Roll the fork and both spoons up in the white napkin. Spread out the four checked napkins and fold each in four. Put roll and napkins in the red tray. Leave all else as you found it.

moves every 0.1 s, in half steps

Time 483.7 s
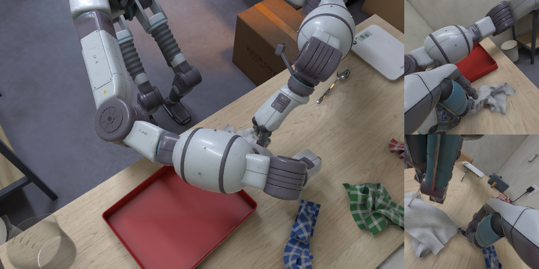C561 R561732343501600500579499561000t520549653i531562653m506561652e445701369 L539712369500600500569500572000t517448649i533438655m504435655e597696485

Lt504474489i496517491m501510495
Lt503486494i497506497m501506497
Lt502496498i500500501m502504498
Lt502503500i504497502m502503499
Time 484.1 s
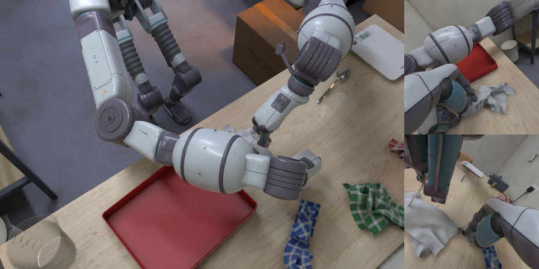C561 R561732343501600500579499561000t520549653i531562653m506561652e445701369 L539712369500600500569500572000t518440647i532444652m503435654e597696485

Lt500510503i502492504m501500501
Lt499511503i502491503
Li502491503
Lt499510502m500499500
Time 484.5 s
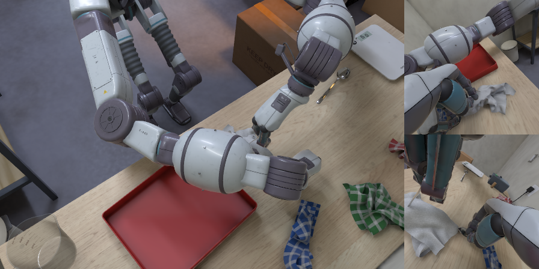C561 R561732343501600500579499561000t520549653i531562653m506561652e445701369 L539712369500600500569500572000t517445648i534439654m504435655e597696485

Lt499503501i500499501m500500499
Lt502487496i498509497m501505498
Lt504474491i497518492m501509496
Lt504473488i496519490m502510495
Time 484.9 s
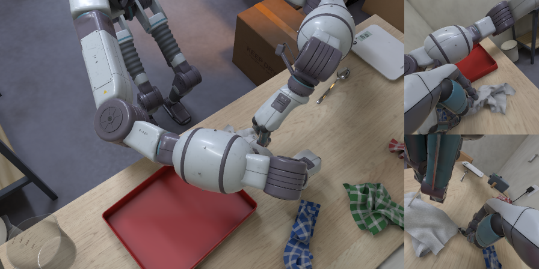C561 R561732343501600500579499561000t520549653i531562653m506561652e445701369 L539712369500600500569500572000t518443648i535443653m504436655e597696485

Lt503483492i496509495m501508495
Lt501493496i499502499m502506497
Lt502499499i503499501m502505498
Lt500507502i501494504m502502500
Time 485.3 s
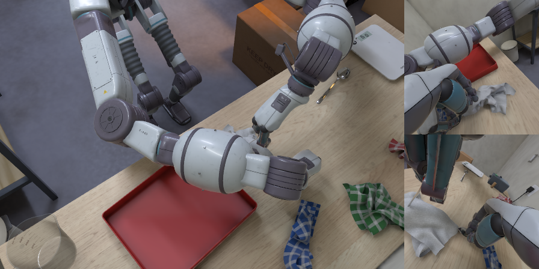C561 R561732343501600500579499561000t520549653i531562653m506561652e445701369 L539711369500600500569500572000t518440646i532445652m504435655e597696485

Lt499511503i501491504m500501500
Lt498511503
Li502492503m500501500
Rt501502499 Lm501500500
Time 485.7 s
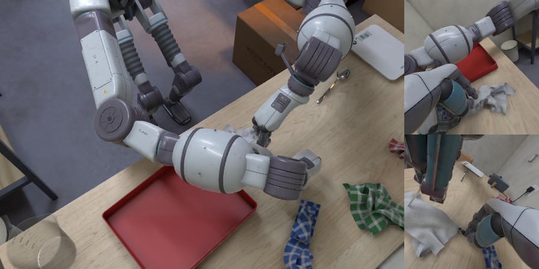C561 R561732343501600500579499561000t520549653i531562653m506561652e445701369 L539712369500600500569500572000t516450649i534436656m504435655e597696485

L500504498t501495499i499504499m501502499
L498502500500496500500t504481493i498513494m501506496
L496502502500492500500t505471488i496520490m501510494
Rt500502499 L494504501500490500500t504478490i498513493m501509495
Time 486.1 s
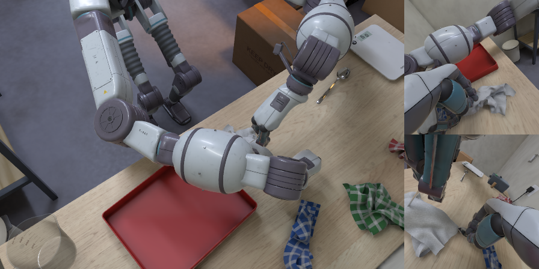C561 R561732343501600500579499561000t520549652i531562653m506561652e445701369 L539711370500600500567500574000t516444648i530442653m504436654e598696485

L494506499500490500500t503488495i501507497m501506497
L494508497500490500500t503495498i503502499m501504498
L494508495500492500500t501504501i499492504m501502500
L496508496500494500500t500510503i499490505m500500501
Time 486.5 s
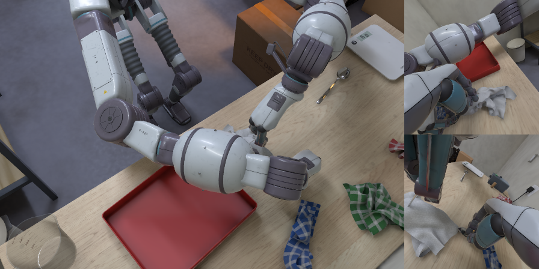C561 R561732343501600500579499561000t519548652i531562653m506561652e445701369 L537712370501600500562500579000t517442647i533443652m504434655e598696486

L498506496500496502500i500492503
hold
Lt502495499i500503498m501503498
Lt504481494i499510495m501507496
